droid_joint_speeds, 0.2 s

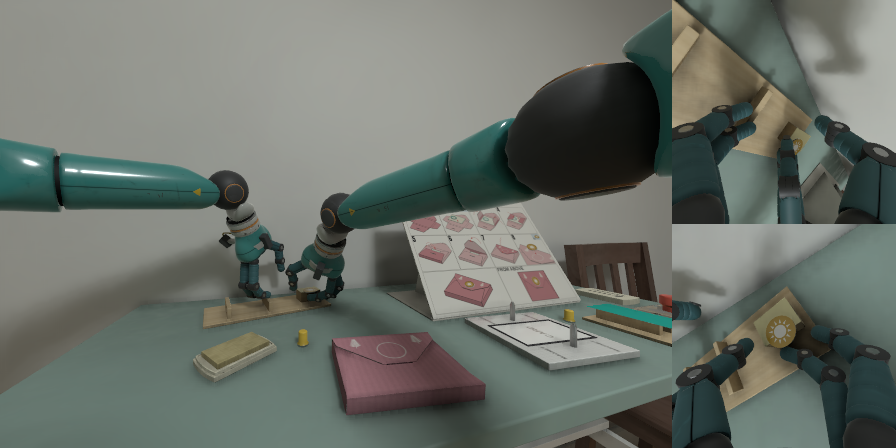R joints 111 12 -82 40 -104 42 -32, 722 156 31, 53 37 -76, 14 -92 -36, 46, tips 0 -43 145, 12 37 146, -12 2 143. L joints 88 62 -55 82 -114 62 28, 712 249 58, 54 -12 -83, 81 -19 56, 65, tips 0 43 142, 12 -41 143, -12 -39 143. Torso joints 392. Base. Head 9 0. Camera 185 14 190, 99 15 0, 15 -99 0

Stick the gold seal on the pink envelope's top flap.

[0.08, -0.11, -0.02, -0.17, -0.03, 0.06, 0.03, 0.64, 0.000, 0.000, 0.000, 0.000, 0.000, 0.000, 0.000, 0.000, 0.000, 0.00, 0.00, 0.00, 0.00, 0.00, 0.00, 0.00, 0.44, 0.000, 0.000, 0.000, 0.000, 0.000, 0.000, 0.000, -0.006, 0.001, 0.000, 0.000, 0.000, 0.00, 0.00, 0.00]
